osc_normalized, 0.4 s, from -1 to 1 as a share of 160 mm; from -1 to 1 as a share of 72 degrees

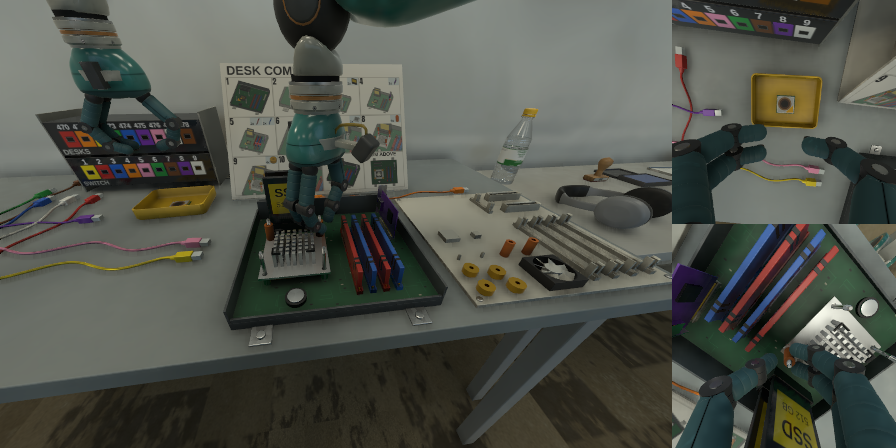R 488 -32 57, 1 0 -100, -70 71 -1, 13, tips 0 -16 145, 12 14 147, -12 15 146. L 647 263 126, 9 1 -100, 6 -100 -1, 33, tips 0 26 130, 12 -24 131, -12 -25 131. Base. Head -8 33. Camera 196 -13 235, 83 -12 -54, -14 -99 0

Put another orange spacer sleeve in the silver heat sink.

[-0.012, 0.009, -0.003, 0.000, 0.000, 0.000, 0.59, 0.000, 0.000, 0.000, 0.000, 0.023, 0.004, 0.000, 0.017, -0.002, 0.000, 0.000, 0.000, 0.000, 0.000, 0.000, 0.47, 0.000, 0.000, 0.000, 0.000, 0.000, 0.000, 0.000, 0.000, 0.000, 0.000, 0.000, 0.000, 0.000, 0.000]
